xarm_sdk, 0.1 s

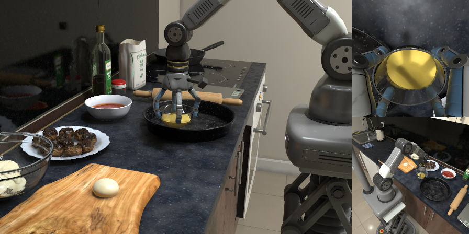R 441 -11 105, 0 1 -100, 93 37 0, 87, tips 0 -51 123, 48 0 123, 0 49 123, -50 0 123. Camera 142 1112 510, 24 -91 -34, -96 -27 2
arm.set_servo_cartesian([441.1, -11.3, 105.4, 179.8, -0.5, 111.8])
arm.set_gripper_position(584)
arm.move_thumb(0.0, -51.1, 122.8)
arm.move_index(48.5, 0.0, 123.1)
arm.move_middle(0.0, 48.9, 123.2)
arm.move_ring(-50.2, 0.0, 123.2)

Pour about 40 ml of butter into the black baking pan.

arm.set_servo_cartesian([450.7, -57.6, 108.4, 177.7, -2.2, 111.9])
arm.set_gripper_position(483)
arm.move_thumb(0.0, -38.0, 122.7)
arm.move_index(25.5, 2.0, 120.1)
arm.move_middle(0.0, 25.0, 119.3)
arm.move_ring(-27.2, 2.0, 120.2)
